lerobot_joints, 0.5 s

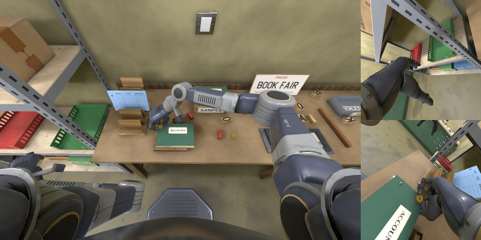R joints 10 73 -95 70 103 -52 -49, 448 103 55, -1 0 -100, -16 99 0, 1, tips 7 36 107, 28 58 108, 6 44 70, -9 40 63, -21 39 57. L joints -14 13 98 122 14 -80 -60, 227 544 85, -6 34 -94, -85 -51 -13, 96, tips 15 12 123, 21 -106 124, 4 -106 125, -13 -107 122, -28 -104 102. Torso joints 599. Base. Head 0 56. Camera 104 1 628, 56 0 -83, 0 -100 0
{"right_j1.pos": 9.8, "right_j2.pos": 72.5, "right_j3.pos": -94.7, "right_j4.pos": 69.9, "right_j5.pos": 102.6, "right_j6.pos": -52.1, "right_j7.pos": -48.8, "right_grip.pos": 1, "right_thumb_x.pos": 7.1, "right_thumb_y.pos": 35.6, "right_thumb_z.pos": 106.7, "right_index_x.pos": 27.7, "right_index_y.pos": 58.5, "right_index_z.pos": 108.2, "right_middle_x.pos": 6.5, "right_middle_y.pos": 43.8, "right_middle_z.pos": 69.6, "right_ring_x.pos": -9.3, "right_ring_y.pos": 40.1, "right_ring_z.pos": 63.0, "right_little_x.pos": -21.0, "right_little_y.pos": 39.2, "right_little_z.pos": 56.8, "left_j1.pos": -14.2, "left_j2.pos": 12.8, "left_j3.pos": 97.5, "left_j4.pos": 121.7, "left_j5.pos": 13.8, "left_j6.pos": -80.0, "left_j7.pos": -59.7, "left_grip.pos": 100, "left_thumb_x.pos": 15.1, "left_thumb_y.pos": 12.0, "left_thumb_z.pos": 123.1, "left_index_x.pos": 21.1, "left_index_y.pos": -105.7, "left_index_z.pos": 124.2, "left_middle_x.pos": 4.0, "left_middle_y.pos": -106.2, "left_middle_z.pos": 125.3, "left_ring_x.pos": -12.5, "left_ring_y.pos": -106.9, "left_ring_z.pos": 121.5, "left_little_x.pos": -28.1, "left_little_y.pos": -104.4, "left_little_z.pos": 102.2, "t1.pos": 598.6, "forward.pos": 0.0, "left.pos": 0.0, "turn_left.pos": 0.0, "pan.pos": 0.1, "tilt.pos": 56.0}

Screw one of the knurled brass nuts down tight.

{"right_j1.pos": 9.9, "right_j2.pos": 72.5, "right_j3.pos": -94.7, "right_j4.pos": 69.9, "right_j5.pos": 102.6, "right_j6.pos": -52.1, "right_j7.pos": -48.8, "right_grip.pos": 0, "right_thumb_x.pos": 17.8, "right_thumb_y.pos": 39.1, "right_thumb_z.pos": 103.3, "right_index_x.pos": 21.0, "right_index_y.pos": 54.3, "right_index_z.pos": 104.5, "right_middle_x.pos": 6.5, "right_middle_y.pos": 43.8, "right_middle_z.pos": 68.9, "right_ring_x.pos": -9.4, "right_ring_y.pos": 40.2, "right_ring_z.pos": 63.0, "right_little_x.pos": -20.7, "right_little_y.pos": 39.2, "right_little_z.pos": 56.9, "left_j1.pos": -14.1, "left_j2.pos": 12.7, "left_j3.pos": 97.4, "left_j4.pos": 121.7, "left_j5.pos": 13.8, "left_j6.pos": -80.0, "left_j7.pos": -59.7, "left_grip.pos": 100, "left_thumb_x.pos": 15.1, "left_thumb_y.pos": 12.0, "left_thumb_z.pos": 123.1, "left_index_x.pos": 21.1, "left_index_y.pos": -105.6, "left_index_z.pos": 124.2, "left_middle_x.pos": 4.0, "left_middle_y.pos": -106.2, "left_middle_z.pos": 125.3, "left_ring_x.pos": -12.5, "left_ring_y.pos": -106.9, "left_ring_z.pos": 121.5, "left_little_x.pos": -28.1, "left_little_y.pos": -104.4, "left_little_z.pos": 102.2, "t1.pos": 598.5, "forward.pos": 0.0, "left.pos": 0.0, "turn_left.pos": 0.0, "pan.pos": 0.1, "tilt.pos": 56.0}
